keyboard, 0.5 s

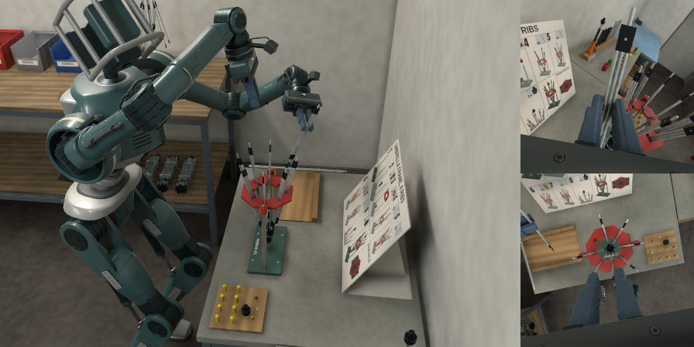R -24 632 1216, 26 96 -6, -13 -2 -99, 18. L 122 795 1357, 11 32 -94, -95 -24 -20, 12. Base. Camera 1149, -1 58 82, 100 2 0

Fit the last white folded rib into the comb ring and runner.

L> a49 r78 s83 k17 e15 l13 x12
